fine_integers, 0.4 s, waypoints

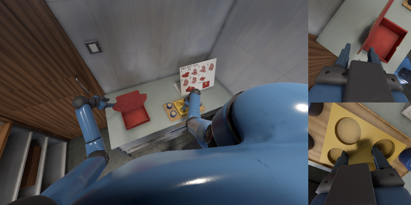R 477 -494 24, 11 9 -99, 62 -78 0, 68. L 602 137 247, 37 -47 -80, -88 -46 -13, 50. Base. Camera 95 -25 897, 50 -19 -84, -35 -94 0
47653,-49417,2414,-29164,-10182,-2036,6761,60175,13697,24663,23612,-14964,8734,4973,0,0,0

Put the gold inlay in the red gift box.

47819,-47597,8807,-29185,-10182,-2042,6428,60182,13698,24659,23613,-14963,8734,4973,8,9,1
